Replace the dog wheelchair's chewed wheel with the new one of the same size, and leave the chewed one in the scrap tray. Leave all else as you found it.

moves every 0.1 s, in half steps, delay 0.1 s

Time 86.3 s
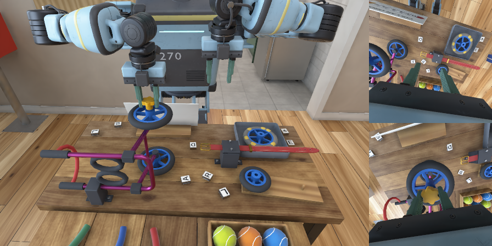C536 R474589391500600500600500497036e402538419 L528575406501600499600499500050e600538425

R500500500502610499500
R500500500502610499500
R500500500500610497500e498488504
R500500500500610497500
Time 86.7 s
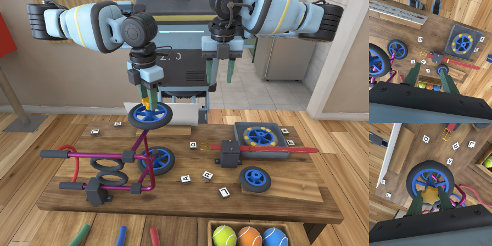C536 R474589391499600500559500419036e403535420 L528575406501600500600499500050e600538425

R500500500502608496500e501484504
R500500500500608497500
R500500500500610497500
R500500500500610497500
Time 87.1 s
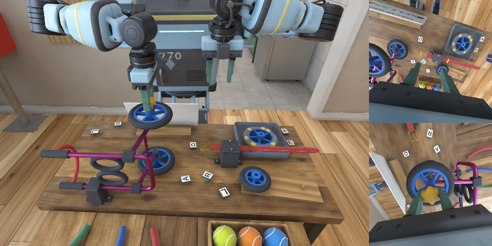C536 R474589391499600500483500401036e403531421 L528575406501600499600499500050e600538425

R500500500500610497500e500482507
R500500500500608497500
R502500499500608497500
R502500499500610497500e503478508
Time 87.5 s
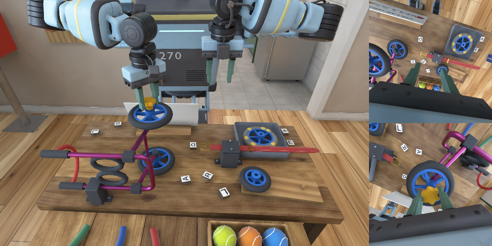C536 R474589391499600500423500436036e404528422 L528575406501600499600499500050e600538425

R502500499500610497500
R500500500500610497500
R500500500500608497500
R500500500500610497500
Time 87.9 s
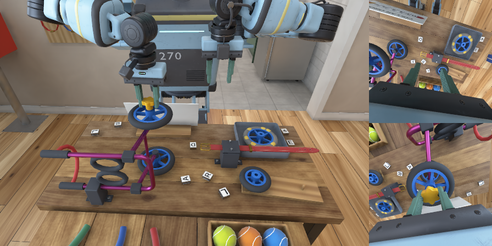C536 R474589391499600500402499521036e405524423 L528575406501600499600499500050e600538425

R502500499500610497500e507474510
R502500499500610497500
R502500499500608497500
R502500499500608497500
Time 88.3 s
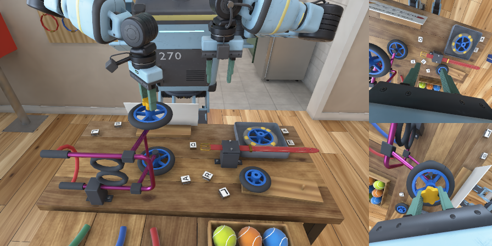C536 R474589391499600500447499585036e407519425 L528575406501600499600499500050e600538425

R501500502500602497500
R501500502500566497500
R501500502499524498500
hold
